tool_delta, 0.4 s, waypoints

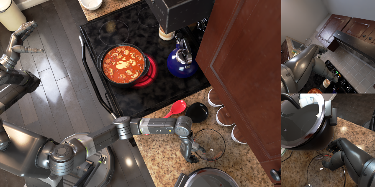R 235 1223 136, 76 63 -16, -57 52 -64, 41, tips 15 19 124, 21 75 125, 4 75 125, -12 76 122, -27 78 109. L -460 818 564, 96 2 28, 26 33 -91, 96, tips 15 12 123, 21 -106 124, 4 -106 125, -13 -107 122, -28 -104 102. Camera 1344, -4 93 36, 100 4 0

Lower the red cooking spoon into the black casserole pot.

R478493463505488474501t499500500i500500500m500500500r500499501l500500500 L500500500
